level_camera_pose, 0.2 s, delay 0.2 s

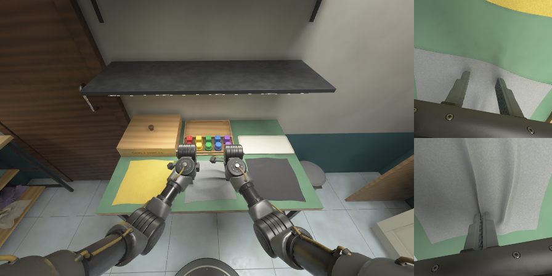R 109 721 412, 0 100 0, 0 0 100, 3. L -80 714 410, 1 100 0, 0 0 100, 44. Base. Head 0 46. Camera 1515, 0 72 70, 100 0 0
R527680353500600500500500600003 L480678353501600500500500600044 B500500500 E500500

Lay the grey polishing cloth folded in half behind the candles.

R527681353500600500500500600005 L480680353501600500500500600052
